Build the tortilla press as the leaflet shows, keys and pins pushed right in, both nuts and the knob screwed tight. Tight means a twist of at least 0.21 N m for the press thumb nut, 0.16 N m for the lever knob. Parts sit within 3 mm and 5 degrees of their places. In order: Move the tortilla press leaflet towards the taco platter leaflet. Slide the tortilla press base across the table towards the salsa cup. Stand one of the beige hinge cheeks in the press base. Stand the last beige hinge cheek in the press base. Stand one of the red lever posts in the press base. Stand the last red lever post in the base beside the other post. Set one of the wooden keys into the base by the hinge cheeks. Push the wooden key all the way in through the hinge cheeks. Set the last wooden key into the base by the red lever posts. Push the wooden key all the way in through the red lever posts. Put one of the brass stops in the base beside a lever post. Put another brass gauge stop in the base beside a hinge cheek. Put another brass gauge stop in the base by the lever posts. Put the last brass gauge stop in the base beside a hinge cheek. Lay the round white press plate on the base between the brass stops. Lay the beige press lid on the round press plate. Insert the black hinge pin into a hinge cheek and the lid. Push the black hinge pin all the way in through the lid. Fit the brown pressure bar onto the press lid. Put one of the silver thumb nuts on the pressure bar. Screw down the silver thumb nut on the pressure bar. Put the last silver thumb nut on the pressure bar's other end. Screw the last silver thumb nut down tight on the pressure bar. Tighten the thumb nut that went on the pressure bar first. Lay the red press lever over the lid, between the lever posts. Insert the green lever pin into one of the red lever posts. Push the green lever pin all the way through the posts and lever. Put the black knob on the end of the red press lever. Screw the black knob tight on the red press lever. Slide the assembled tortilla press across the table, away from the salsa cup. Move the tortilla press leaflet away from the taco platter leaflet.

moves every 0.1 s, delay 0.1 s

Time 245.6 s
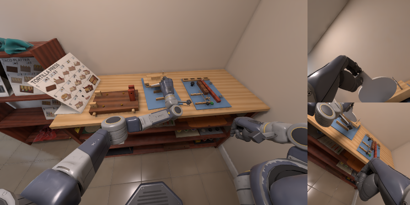C546 R594612307500600499489501599000t521544580i517548624m506544575r490540566l478538559e601620234 L519597393479534591507594466000t514462623i522447625m506447625r490457556l478458551e460595302

L478464493t499484494m499511493
L472463492501501500500
L467465491t500483494i499512494m497510494
L462471490500501500500
L458478488e457500494
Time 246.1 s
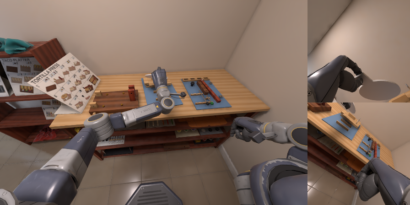C546 R594611307500600499489501599000t521544580i517548624m506544575r490540566l478538559e601620234 L505579389480534592507594467000t512463623i522449624m508446625r490457556l478458551e441593303

L454486487501501500500t503483494i499510495m498514492e455502490
L453492487e455505485
L453497488501501500500t504483494m501515491e457507480
L452499488t505482494i497511495m504515491e458507476
L452500487500501500500e459506473
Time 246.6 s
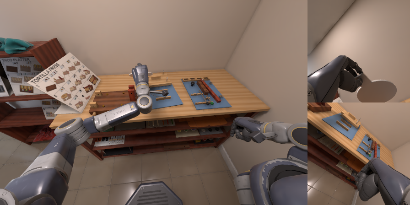C546 R594612307500600499489501599000t521544580i517548624m506544575r490540566l478538559e601620234 L480574382482534592506594467001t511464623i523449624m502448625r490457556l478458551e417596293

L452500487500501500500e460505470
L453500487501501500500i498512494m501513491e463504467
L453502487501501500500e466504464
L454507488i499512494m500511492e469505461
L455513488500501500500m497509494e473506458
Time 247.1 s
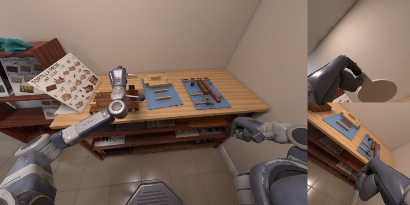C546 R594611307500600499489501599000t521544580i517548624m506544575r490540566l478538559e602620234 L455575375484533593506594467001t513464623i521449624m509448624r490457556l478458551e398599273

L457519489e478508457
L461524489501501500500t503481493i498510495m498511493e484509458
L467527491501501500500m499513492
L474526493500501500500
L482521495t504481493m496512493
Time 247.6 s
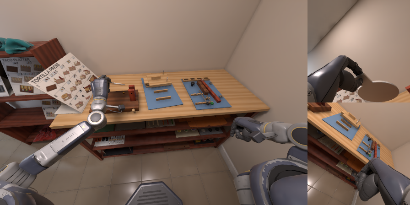C546 R594611307500600499489501599000t521544580i517548624m506544575r490540566l478538559e602620234 L434588370486533593505594467000t512464623i523450624m509447625r490457556l478458551e391604252

L488514496
L495506498
Lt506482493m500514491
hold
hold
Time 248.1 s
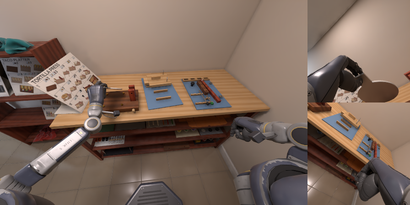C546 R594611307500600499489501599000t521544580i517548624m506544575r490540566l478538559e602620234 L430593369486534593505594467001t512464623i523449624m504448624r490457556l478458551e391605249

L499507497501503498500
L498515495501505496500
L498517494
L500514494e501503494
L501514494
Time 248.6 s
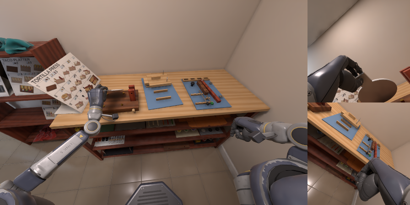C546 R594611307500600499489501599000t521544580i517548624m506544575r490540566l478538559e602620234 L430599367492534594507594467001t513465623i523449624m503449624r490457556l478458551e392607245

L501515492500501500500
L501518489
L501523486499500501500t504480493i497512495m502512493
L502526485497500501500
L501527487496501501500
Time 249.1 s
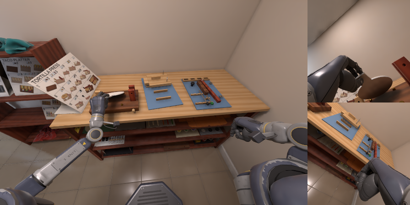C546 R594611307500600499489501599000t521544580i517548624m506544575r490540566l478538559e602620234 L430610362492535593506594466001t514465624i523449624m503450623r490457556l478458551e393610239

L501523490496501500500
L501516493497500500500t504477491i497509495m502509494
L500508496
L500502498499500500500
hold
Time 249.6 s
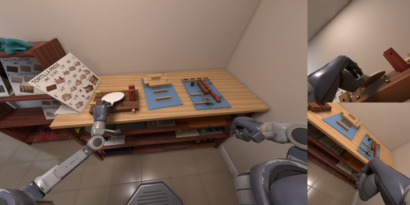C546 R594611307500600499489501599000t521544580i517548624m506544575r490540566l478538559e602620234 L431619358493539592505592461000t513467624i522451623m503451622r490457556l478458551e393610236

hold
L502505498496499500500t503477491m502508495
L503512497491498500500
L504516497490498500500t503476491i499508496m502507496
L503516498491499500500m501506497
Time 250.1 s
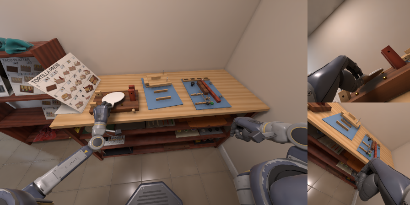C546 R594611307500600499489501599000t521544580i517548624m506544575r490540566l478538559e602620234 L432623357491547588506588453001t513467624i521451623m505451622r490457556l478458551e395612236

L503515498493499500500
L501514497t503476491i499507497m499507497
L500513498498500500500
L500511498t502481494i500505498m499506498
L500507498t501493498i500502499m500502499
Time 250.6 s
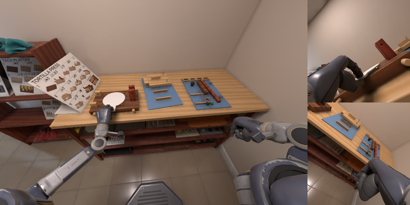C546 R594612307500600499489501599000t521544580i517548624m506544575r490540566l478538559e602620235 L433631357490553584507585448004t513469625i521450623m507448623r490457556l478458551e396613236

Lt500500499i500499500m500499500
Lt500501499i500498500m500498500
Lt500502500i500497500m500497500
L499500500t500503500i500496500m500496500
Li500491501m500492501r500502504l500501503
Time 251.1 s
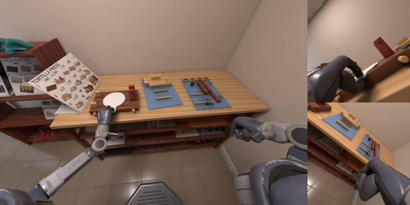C546 R594612307500600499489501599000t521544580i517548624m506544575r490540566l478538559e602620235 L433632356490554584507584447010t514471624i522447623m507445623r490457556l478458551e396613236

Lt501500500i501488502m500492501r500501503
Li501491502m500494501r500502507l501502506
Lt501498500i501496501r500500504l501501503
Lm499499501r500500504
Lr500500502l500500502
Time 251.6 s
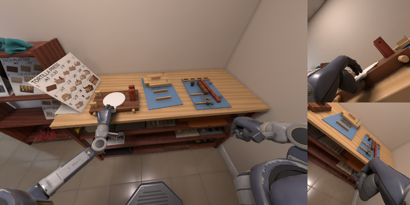C546 R594611307500600499489501599000t521544580i517548624m506544575r490540566l478538559e602620234 L433632356490554584507584446020t514471624i523435625m507436625r490459562l479461556e396613236

Lr500500502
hold
Lr500501501l500500502
L500499497r500501501
L501499489r500501501e496496494
L502499480t500504500i500496500m500495500
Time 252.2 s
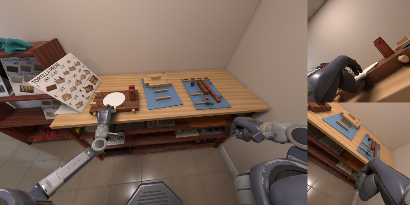C546 R594611307500600499489501599000t521544580i517548624m506544575r490540566l478538559e602620234 L433632356490554584507584446020t515471624i523435625m506436625r490459565l478461559e396613235

L502496477498500500500t500505500i500495500
L502493479495500499500l501500500
L500489487489499499500
L498484493483499498500e483478509
L500482496480499498500e475466523
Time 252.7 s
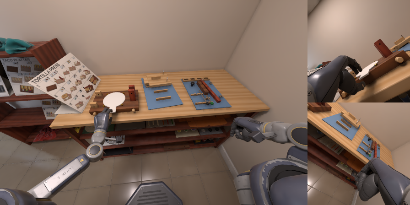C546 R594611307500600499489501599000t521544580i517548624m506544575r490540566l478538559e602620235 L434629346490564576509577437030t514476624i523431625m506431625r490460566l479461559e390606230

L500481497479499498500e473455533
L500483497480500498500
L501487496485500498500
L501491496490499499500
L500496498
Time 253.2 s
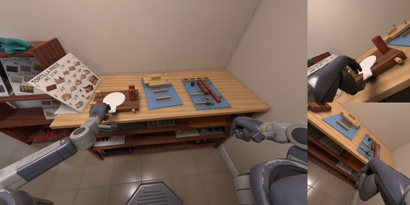C546 R594611307500600499489501599000t521544580i517548624m506544575r490540566l478538559e602620234 L434621344493585552512552415030t514476624i523431625m506431625r490460566l479461559e380585244

hold
hold
L500487499t501502500i500498500m500498500
L500473499
L500461499e494468508
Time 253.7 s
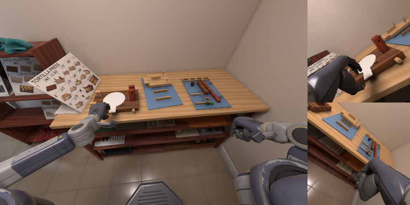C546 R594611307500600499489501599000t521544580i517548624m506544575r490540566l478538559e602620234 L434617343493587549513550414032t515477624i523430625m506430625r490460566l479461559e379581245

L500456499t500501500e493462507
L500462499
L500473499
L500486499
L500495499
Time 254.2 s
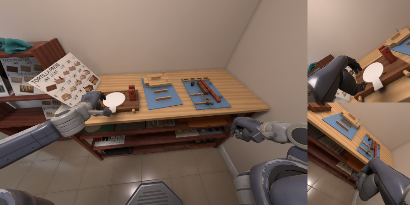C546 R594611307500600499489501599000t521544580i517548624m506544575r490540566l478538559e602620235 L434598343493587549512550414034t515478624i523429625m506429625r490460566l479461559e377567248

hold
hold
hold
B506496497
B517490491
B529484485
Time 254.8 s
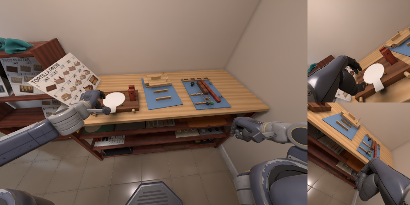C546 R594611308501600500489500599000t521544580i517548624m506544575r490540566l478538559e603620237 L434598344493586550513550415034t515478624i523429625m506429625r490460566l479461559e379567251

B539478480
B546473477
B550470474
B552469473
B550470474
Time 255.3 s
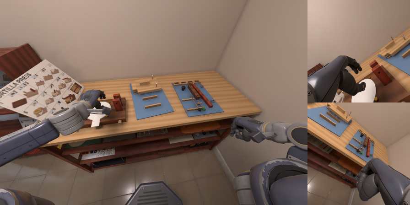C546 R594611307500600499489501599000t521544580i517548624m506544575r490540566l478538559e604620236 L434598343493587549512550414034t515478624i523429625m506429625r490460566l479461559e379567252

B546472476
B539477479
B531482484
B520489490
hold
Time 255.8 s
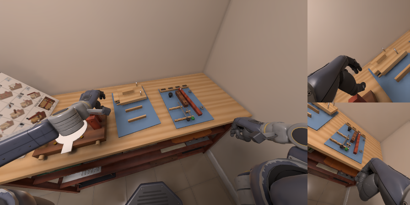C546 R594612306500600499488501599000t521544580i517548624m506544575r490540566l478538559e601620233 L433598343493587549512550414034t515478624i523429625m506429625r490460566l479461559e377567247

hold
hold
hold
hold
hold
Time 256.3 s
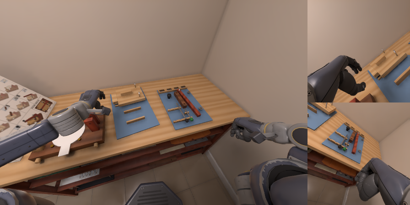C546 R594611307500600500489500599000t521544580i517548624m506544575r490540566l478538559e602620235 L434598344493586550513550414034t515478624i523429625m506429625r490460566l479461559e377567248

hold
hold
hold
hold
L504501512497499499500
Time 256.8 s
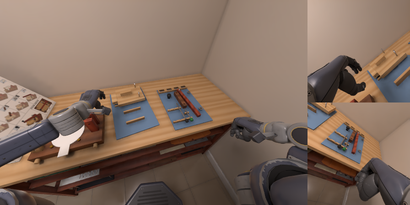C546 R594611307500600499489501599000t521544580i517548624m506544575r490540566l478538559e602620235 L434598343493587550513550414034t515478624i523429625m506429625r490460566l479461559e377567248

L509503527494497498500
L513506541490495498500e518489555
L516508551488494497500e525487561
L518511555487493497500e533491561
L518514555486493497500e538496557
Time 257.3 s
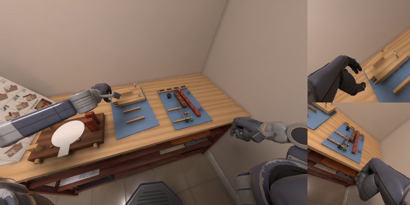C546 R594611307500600499489501599000t521544580i517548624m506544575r490540566l478538559e602619234 L439602363494594534522534409034t515478624i523429625m506429625r490460566l479461559e388562275

L517518555486493497500e544502552
L517521554487493496500e549504548
L515523549489493497500
L512522543490494497500
L509518534492495498500
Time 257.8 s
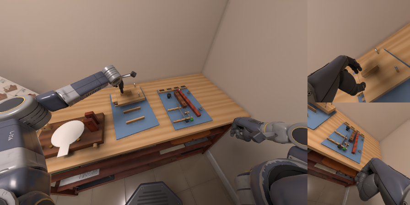C546 R594611307500600499489501599000t521544580i517548624m506544575r490540566l478538559e602619234 L447612389497599510534511407034t515478624i523429625m506429625r490460566l479461559e408563297

L506514524494497499500
L503508513497498499500
L500503504
hold
hold
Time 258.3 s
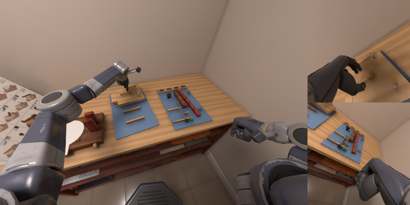C546 R594611307500600499489501599000t521544580i517548624m506544575r490540566l478538559e602619234 L451618400500600500539500408034t515478624i523429625m506429625r490460566l479461559e424566305

hold
hold
L499506500
L499513500
L500518499
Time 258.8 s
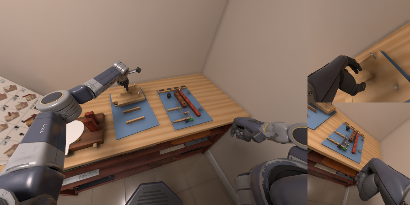C546 R594611307500600499489501599000t521544580i517548624m506544575r490540566l478538559e602619234 L450619401500600500539500408034t515478624i523429625m506429625r490460566l479461559e424567305

L499518499e503506500
L499516499
L499512499
L500506498
hold
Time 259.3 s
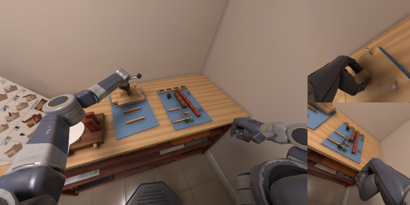C546 R594612307500600499489501599000t521544580i517548624m506544575r490540566l478538559e601620234 L450630401500600500539500408034t515478624i523429625m506429625r490460566l479461559e425572305

hold
L499499499t500496500i500503500m500504500
Lt500495500i500504500m500505500
Lt500495500i500504500m500505500
Lt500496500i500504500m500505500
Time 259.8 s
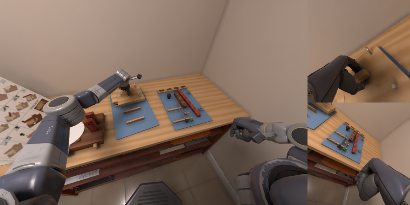C546 R594612307500600499489501599000t521544580i517548624m506544575r490540566l478538559e601620234 L450630401500600500539500408027t515474624i523432625m506433625r490460566l479461559e425572305

Lt500496500i500504500m500505500
Lt500496500i500504500m500505500
Lt500496500i500504500m500505500
Lt500501500i500504500m500500499
Li500505500m500500499
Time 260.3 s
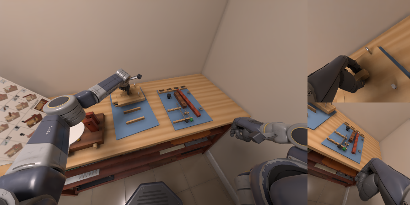C546 R594612307500600499489501599000t521544580i517548624m506544575r490540566l478538559e601620234 L450629401500600500539500408018t515471625i523438625m506438626r490460566l479461559e425572305

Lt500494498i500502499m500504498
Lt501484496i499506498m500509497r500500498l500500498
Lt502475492i498510496m499513495r500500497
Lt502474490i498512495m499514494l501500497
Lr500500497
Lt503475491i499512496r500500497l501500498
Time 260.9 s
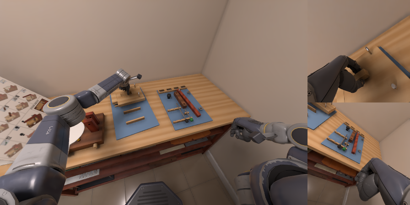C546 R594612307500600499489501599000t521544580i517548624m506544575r490540566l478538559e601620234 L450630401500600500539500408014t515468624i523439625m506439625r490460562l479461556e425572305

Ll500500498
Lr500500497l500500498
L500498499
L500491498r500499497l500499498
L500481498
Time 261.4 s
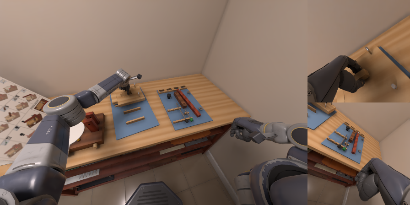C546 R594612307500600499489501599000t521544580i517548624m506544575r490540566l478538559e601620234 L451629400500600499539500408014t516468624i524439625m506439625r490460559l479460553e425571305

L500472496
L501465492r499499499l500499498
L502459487501501500500e489482497
Re502500501 L504454483e488477496
L503452480500501500500r500499499e488476495
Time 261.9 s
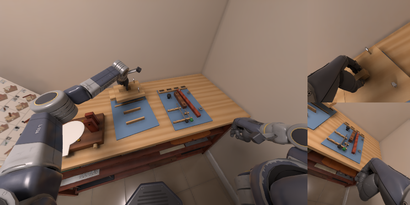C546 R594612307500600499489501599000t521544580i517548624m506544575r490540566l478538559e601620233 L452611396500600501539501408014t516468624i524439625m506439625r490459557l478459551e420563303

L502452478e489476494
L498454475e485479491
L492459470499501500500e480481487
L483466465e473485482
L476476462500501500500e467490476
